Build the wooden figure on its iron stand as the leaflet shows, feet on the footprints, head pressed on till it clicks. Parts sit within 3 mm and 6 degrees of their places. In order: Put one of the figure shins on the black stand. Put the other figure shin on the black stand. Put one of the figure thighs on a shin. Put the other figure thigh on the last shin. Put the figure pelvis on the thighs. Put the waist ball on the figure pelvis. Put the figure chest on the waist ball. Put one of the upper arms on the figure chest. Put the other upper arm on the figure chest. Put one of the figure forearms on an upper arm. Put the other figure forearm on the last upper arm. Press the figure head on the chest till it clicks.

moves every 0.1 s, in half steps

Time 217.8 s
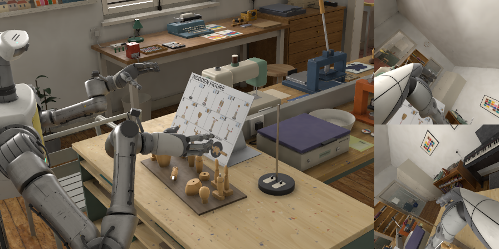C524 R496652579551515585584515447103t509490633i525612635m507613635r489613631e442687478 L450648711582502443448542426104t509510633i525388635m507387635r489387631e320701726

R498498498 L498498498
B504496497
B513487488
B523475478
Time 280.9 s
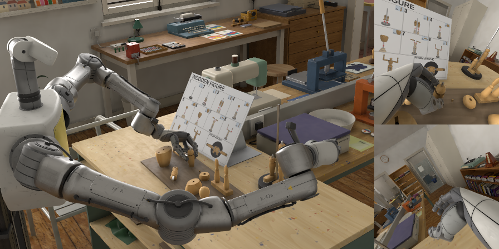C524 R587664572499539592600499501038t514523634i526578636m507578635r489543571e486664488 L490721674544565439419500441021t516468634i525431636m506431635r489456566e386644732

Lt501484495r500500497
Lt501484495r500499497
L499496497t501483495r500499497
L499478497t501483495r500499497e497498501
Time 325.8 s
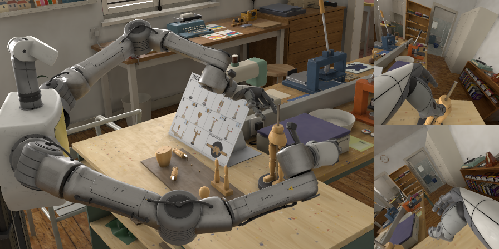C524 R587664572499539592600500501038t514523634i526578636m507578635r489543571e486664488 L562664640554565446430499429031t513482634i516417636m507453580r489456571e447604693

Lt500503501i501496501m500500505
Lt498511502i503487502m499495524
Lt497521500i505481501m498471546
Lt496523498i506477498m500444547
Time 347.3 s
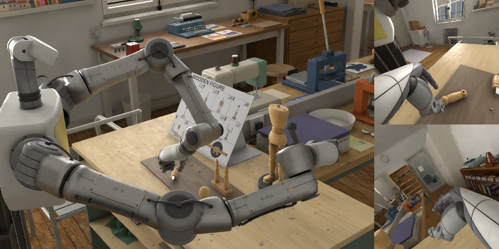C524 R587664571499539592600500501038t514523634i526578636m507578635r489543571e486663487 L475716642502590543600500495022t514476634i516423635m507453580r489457571e466616668

hold
L499518516i500501500
L498536532t500495499i500505499m500500499r500500499
L500540538t500499500i500501500m499500500r500499500
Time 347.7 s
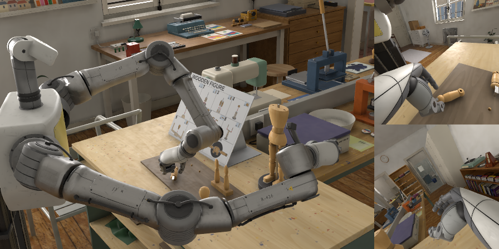C524 R587664571499539592600500501038t514523634i526578636m507578635r489543571e486663487 L475721646502590543600500495019t515474634i516425635m507453580r489457571e466618670

L500534533t500498500i500502500
L499530528t500495499i501506499m500500499r500500499e499534521
L499526523t500501500i500499500m500500501r500501500e497538524
L498516515t500497500i500504500m500500499e499526513
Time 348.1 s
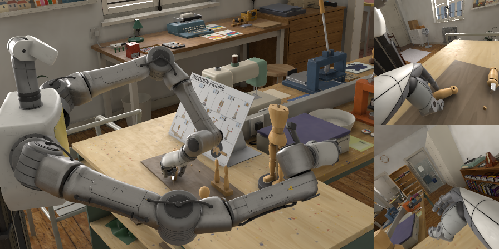C524 R587664571499539592600500501038t514523634i526578636m507578635r489543571e486663487 L475727652502590543600500495016t515472633i517427635m507453580r489457571e465625674

Lt499502501i499498501m500500501r500500501e501512503
hold
L498498499t500500501i500501500
Lt501496500i500506500
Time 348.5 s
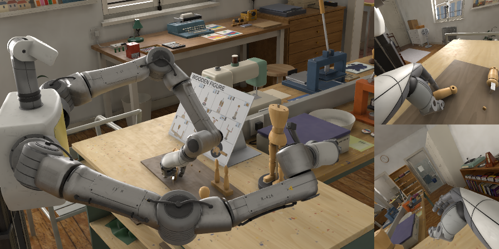C524 R587664571499539592600500501038t514523634i526578636m507578635r489543571e486663487 L475727652502590543600500495016t515472635i516427636m507453580r489457572e465625675

Lt501494500
Lt501494500i500506500
Lt501495500i501506500
Lt500498499i500504499
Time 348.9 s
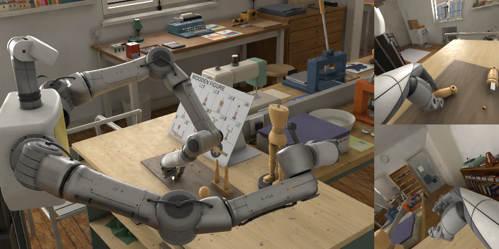C524 R587664571499539592600500501038t514523634i526578636m507578635r489543571e486663487 L475727652502590543600500495009t515468635i517432636m507453580r489457572e465625675

Lt500493497i501508497m500500498r500500498
Lt501488496i502512495m500500496r500500497
Lt501486496i502512496r500500497
Lt501487497m500500497r500500497
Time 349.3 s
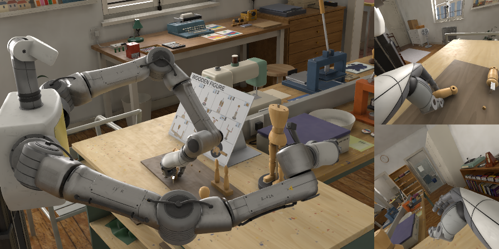C524 R587664572499539592600500501038t514523634i526578636m507578635r489543571e486663487 L475728652502590543600500495008t516468634i517434635m507453577r489457568e465625675

Lt501487497m500500497r500500497
Lt501487497m500500497r500500497
Lt501487496m500500497r500500497
L499494502t501488496m500500497r500499497
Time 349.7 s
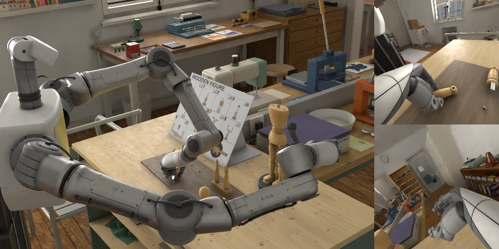C524 R587664571499539592600500501038t514523634i526578636m507578635r489543571e486663487 L475727652502590543600500495008t516467634i517433635m507452573r489457565e465625675

L500474500t501488496m500500497r500499497
L503450499500504500500t501488497m500500497r500499497
L512436496500510500500t501488497m500500497r500499498
L521432492500518500500t501488497m500499497
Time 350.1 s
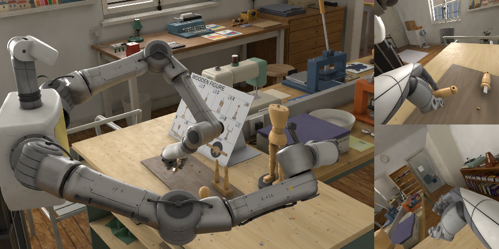C524 R587664572499539592600500501038t514523634i526578636m507578635r489543571e486663487 L477717651504591542599500490008t516467634i517434635m507452569r489455561e464619675

L536424488501528498500t501488497r500498499
L547416482501534498500t501488497
L552410481501538498500t501488497
L552412481501540498500t501488497
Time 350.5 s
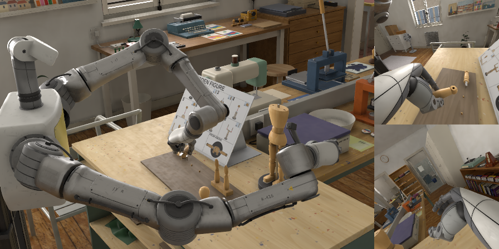C524 R587664571499539592600500501038t514523634i526578636m507578635r489543571e486663487 L488700648516591539594499465009t516467634i517434635m507451568r489453560e462608670

L554414482503540499500t501488497
L554414482503540499500t501488496
L554414482501540498500t501488496e488450466
L554414482501540498500t501488497e484450469
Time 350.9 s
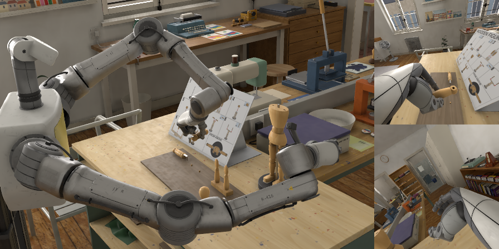C524 R587664571499539592600500501038t514523634i526578636m507578635r489543571e486663487 L501682644527590533580499440008t516467634i517434635m507451568r489453560e460597664

L554416482502540497500t501488497
L551420483502540497500t501488497
L553426484501538498500t501488497
L555432485499538497500t501488497
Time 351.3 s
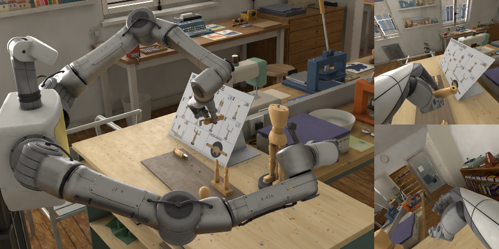C524 R587664571499539592600500501038t514523634i526578636m507578635r489543571e486664487 L513665639535590525559499420009t516467634i517434635m507451568r489453560e456588660

L555438485499540497500t501488497
L553444484500540496500t501488497
L553448484500540496500t501488497
L555452485501540498500t501488497
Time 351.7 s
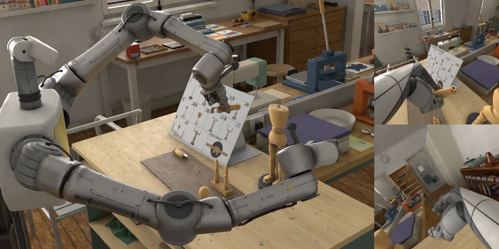C524 R587664571499539592600500501038t514523634i526578636m507578635r489543571e486664487 L525654635542590514534498406009t516467634i517434635m507451568r489453560e453583658

L556458486499540497500t501488496
L556464483500540496500t501488496
L555470485500540496500t501488497
L555474485499540497500t501488497
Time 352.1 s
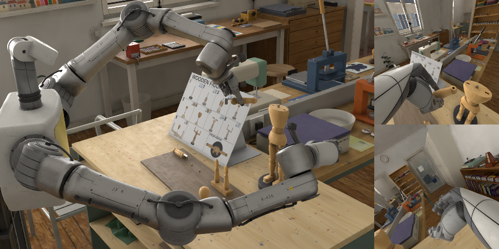C524 R587664571499539592600500501038t514523634i526578636m507578635r489543571e486664487 L538646631545589501506499400009t516467634i517434635m507451568r489453560e452582658

L556482486499540497500e507508504
L558486487499540497500
L556492486498540496500
L556498486498540496500
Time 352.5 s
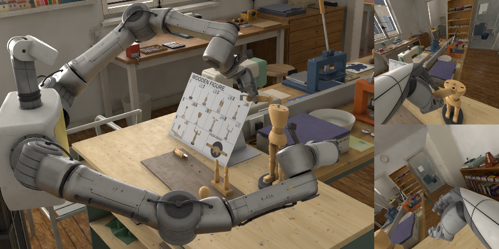C524 R587664571499539592600500501038t514523634i526578636m507578635r489543571e486663487 L550644627544589488477499403009t516467634i517434635m507451568r489453560e453583659

L556500486498542496500
L558504487498542496500
L556504486498540496500
L557506484498540496500
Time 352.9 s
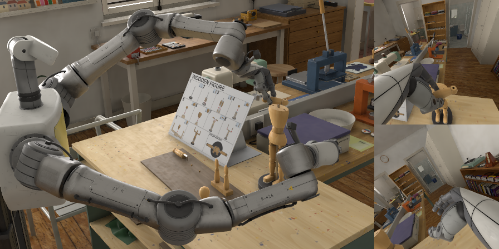C524 R587664571499539592600500501038t514523634i526578636m507578635r489543571e486663487 L563644623539589476449499414009t516467634i517434635m507451568r489453560e457589662

L557506484498540496500
L559508485498540496500
L559510485498540496500
L555514485498536496500
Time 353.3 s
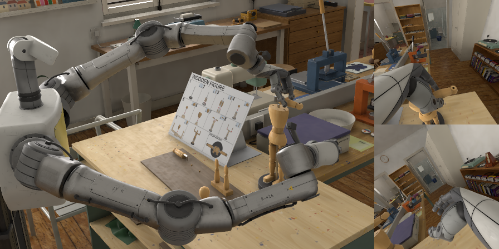C524 R587664571499539592600500501038t514523634i526578636m507578635r489543571e486663487 L575646619531589466427499432009t516467634i517434635m507451568r489453560e462600661

L540524490498528496500
L525530494498518496500
L508522498
hold
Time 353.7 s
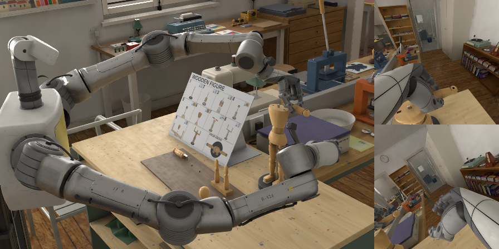C524 R587664572499539592600500501038t514523634i526578636m507578635r489543571e486663487 L580651617527589462420500441009t516467634i517434635m507451568r489453560e466608660

L496500502
hold
hold
L495500504498502499500
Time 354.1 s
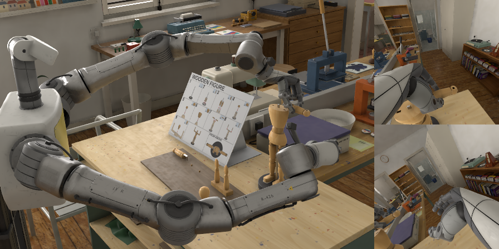C524 R587664571499539592600500501038t514523634i526578636m507578635r489543571e486663487 L580651617528588462420500441009t516467634i517434635m507451568r489453560e466608660

L494500506497502498500
L494502506
L494504501
L496504500
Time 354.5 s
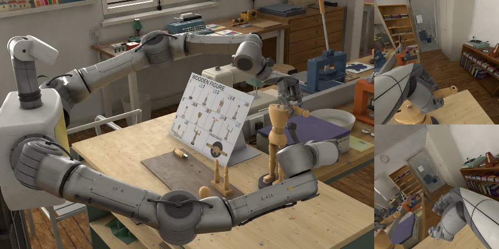C524 R587664572499539592600500501038t514523634i526578636m507578635r489543571e486663487 L580652618528587461419500441009t516467634i517434635m507451568r489453560e466608662

L496504500
L496504502498500499500
L496504502497500498500
L496504502495500497500
